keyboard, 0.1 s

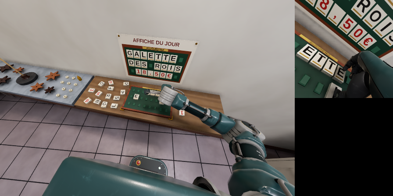R 104 539 390, 3 99 14, 21 -14 97, 32, tips 14 15 124, 15 79 125, 6 43 74, -10 41 66, -22 39 59. Base. Camera 1465, 0 82 57, 100 0 0

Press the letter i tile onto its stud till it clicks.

> f6 s1
